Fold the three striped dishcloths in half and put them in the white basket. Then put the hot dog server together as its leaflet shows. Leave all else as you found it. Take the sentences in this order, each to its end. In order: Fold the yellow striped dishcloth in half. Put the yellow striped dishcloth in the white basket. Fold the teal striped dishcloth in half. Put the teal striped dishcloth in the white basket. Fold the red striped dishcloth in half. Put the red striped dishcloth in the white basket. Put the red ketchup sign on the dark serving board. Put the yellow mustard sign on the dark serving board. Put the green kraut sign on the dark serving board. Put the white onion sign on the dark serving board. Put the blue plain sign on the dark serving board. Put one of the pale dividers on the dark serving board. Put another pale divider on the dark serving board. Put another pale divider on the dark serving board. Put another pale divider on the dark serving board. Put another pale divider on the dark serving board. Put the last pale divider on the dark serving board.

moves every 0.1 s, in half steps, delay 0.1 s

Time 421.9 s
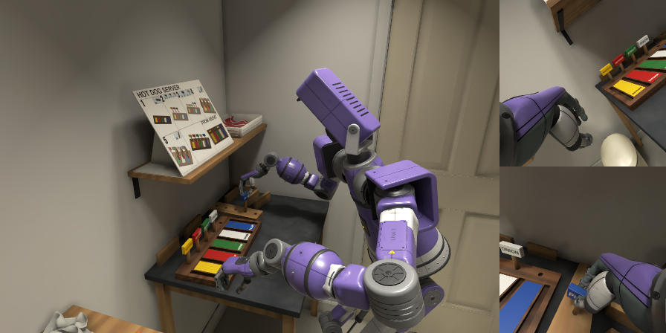C519 R491664609483594470410498544009t516533625i521558626m504557624r487555622e585648592 L482660441477597511588526460025t515473624i521433625m504433626r487433622e562604369

R487482490
R477490482
R473494480500498500500
R475498479500496500500t499517495m500498500r501497499
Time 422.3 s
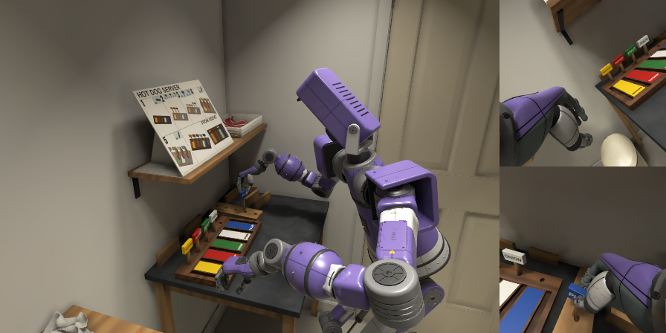C519 R487660607484594470410498543009t516533625i521558626m504557624r487555622e582647593 L482660441477597511588526460025t515473624i521433625m504433626r487433622e562604369

R474500482500496500500e476500498
R474500482500496500500
R473502480499494498500
R473502480499494498500
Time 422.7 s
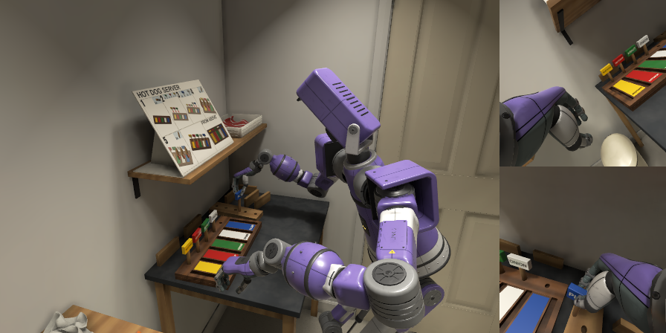C519 R482660602485594470408499540009t516534625i521558626m504557625r487555622e577646593 L482660441477597511588526460025t515473624i521433625m504433626r487433622e562604369

R473500480498494501500
R475500479498492501500
R475500479500492500500
R475500479500494500500
